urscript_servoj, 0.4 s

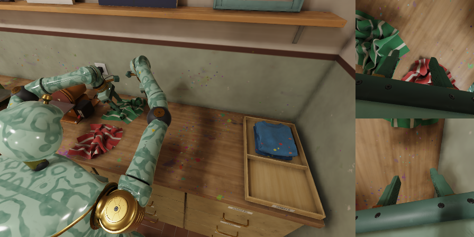R joints 117 4 -79 46 -135 110 -99, 698 -56 208, 34 6 -94, 90 25 35, 60. L joints 121 31 -89 91 130 -93 20, 582 82 184, 23 -29 -93, -92 -37 -11, 60. Torso joints 219. Base. Camera -4 -439 738, 70 22 -68, 29 -96 -1
servoj([2.0461, 0.0759, -1.3841, 0.8097, -2.3499, 1.9213, -1.7237]) # right
rq_move(116) # right
servoj([2.1187, 0.5416, -1.5596, 1.5891, 2.2616, -1.6218, 0.3438]) # left
rq_move(115) # left
set_torso([0.219])
set_base([0.000, 0.000, 0.0000])

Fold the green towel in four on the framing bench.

servoj([1.9898, 0.0786, -1.3238, 0.8738, -2.3479, 1.9094, -1.4957]) # right
rq_move(121) # right
servoj([2.1191, 0.5173, -1.5936, 1.4387, 2.3892, -1.8247, 0.1696]) # left
rq_move(122) # left
set_base([0.000, 0.000, -0.0004])
